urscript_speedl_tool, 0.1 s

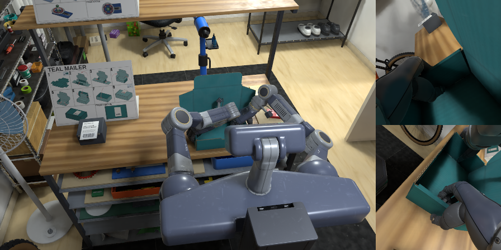R 248 1034 989, 10 99 2, -98 10 -15, 33, tips 15 30 125, 21 79 126, 4 78 125, -12 75 122, -28 67 110. L 11 1033 961, -21 97 9, 98 21 7, 4, tips 15 -38 124, 19 -57 125, 4 -57 125, -13 -56 121, -29 -57 109. Base. Camera 1926, -2 71 71, 100 2 0

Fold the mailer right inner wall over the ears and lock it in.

speedl(in_tool([-0.003, -0.006, 0.003, 0.00, 0.00, 0.00]), a=5) # right
rq_move(171) # right
set_thumb([0.005, 0.040, -0.015]) # right
set_index([0.003, -0.032, -0.007]) # right
set_middle([0.005, -0.015, 0.000]) # right
set_ring([0.000, 0.000, 0.000]) # right
set_little([0.004, 0.042, 0.001]) # right
speedl(in_tool([0.000, 0.000, 0.000, 0.00, 0.00, 0.00]), a=5) # left
rq_move(255) # left
set_thumb([0.000, 0.000, 0.000]) # left
set_index([0.000, 0.000, 0.000]) # left
set_middle([0.000, 0.000, 0.000]) # left
set_ring([0.000, 0.000, 0.000]) # left
set_little([0.000, 0.000, 0.000]) # left
set_base([0.000, 0.000, 0.00])
